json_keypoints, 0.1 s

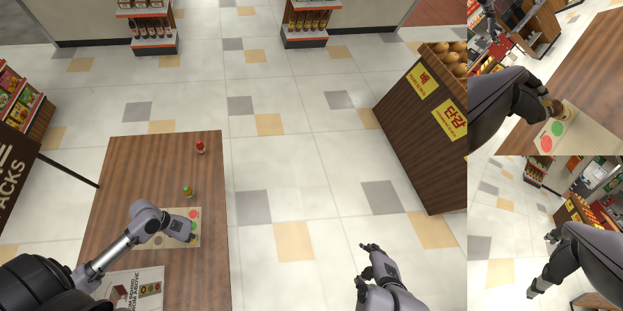R 423 -356 199, 0 0 -100, 100 0 0, 96, tips 15 -12 123, 26 105 124, 5 106 125, -16 106 122, -40 102 103. L 188 241 134, 0 0 -100, -16 99 0, 13, tips 15 -31 124, 22 -59 125, 5 -59 125, -12 -42 56, -28 -40 51. Base. Head 30 62. Camera 216 32 960, 41 23 -88, 50 -87 0
{"right": {"points": [422.8, -355.4, 318.5, 364.8, -355.7, 198.5, 480.8, -355.6, 198.5], "thumb": [15.0, -12.0, 123.1], "index": [25.9, 105.4, 124.4], "middle": [5.0, 106.3, 125.3], "ring": [-16.1, 106.2, 121.7], "little": [-39.7, 102.0, 103.2]}, "left": {"points": [187.3, 240.1, 253.9, 185.0, 257.0, 134.0, 190.4, 224.3, 133.8], "thumb": [15.2, -31.1, 124.0], "index": [21.5, -59.2, 125.3], "middle": [5.0, -59.2, 125.2], "ring": [-11.7, -42.0, 56.4], "little": [-27.7, -39.8, 51.1]}, "base": [0.0, 0.0, 0.000], "head": [0.522, 1.081]}

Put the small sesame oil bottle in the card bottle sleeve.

{"right": {"points": [423.2, -355.0, 318.5, 365.2, -355.1, 198.5, 481.2, -355.1, 198.4]}, "left": {"points": [186.8, 237.4, 245.9, 185.3, 247.8, 125.9, 188.5, 228.0, 125.9], "thumb": [17.1, -46.7, 119.2], "index": [20.5, -50.2, 122.3], "middle": [5.0, -52.2, 122.2], "ring": [-11.5, -41.3, 57.1], "little": [-27.3, -39.3, 51.7]}}
